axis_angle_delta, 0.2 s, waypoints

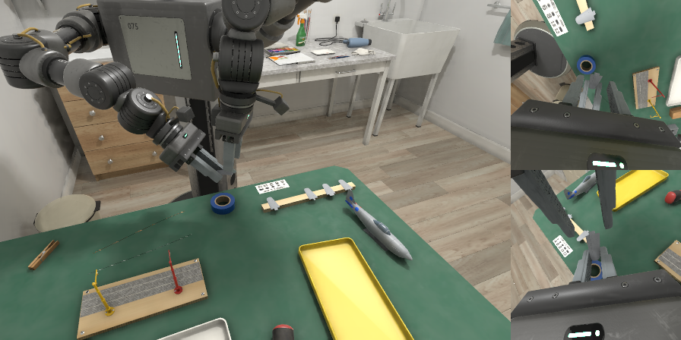R 422 320 125, -8 76 -65, 99 12 2, 17. L 418 355 168, 4 -12 -99, 99 11 3, 44. Camera 886 571 512, -76 -27 -59, -33 95 0

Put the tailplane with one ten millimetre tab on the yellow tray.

right position: 0.0 0.0 0.0; gripper: 1.3
left position: 0.0 0.0 -0.3; rotation: -0.99 -0.14 0.00 0.7; gripper: 3.8
